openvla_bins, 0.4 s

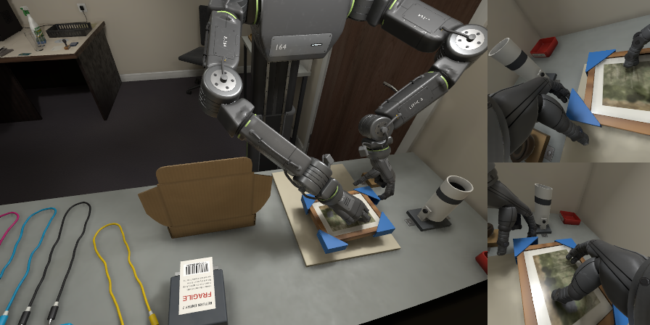R 289 134 677, 25 44 86, 83 36 -43, 61, tips 13 3 104, 20 76 105, 5 76 105, -8 34 55, -18 33 50. L 391 89 753, -27 74 61, -79 -54 30, 64, tips 12 6 105, 20 -69 106, 5 -72 105, -8 -34 56, -18 -33 50. Base. Camera 650, 0 -73 -68

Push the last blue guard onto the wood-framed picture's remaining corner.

128 128 128 128 128 128 194 128 128 128 128 128 128 128 128 128 128 128 128 128 128 128 124 127 129 113 110 131 181 128 124 129 128 129 127 128 130 127 128 128 127 128 128 128 128 128 128
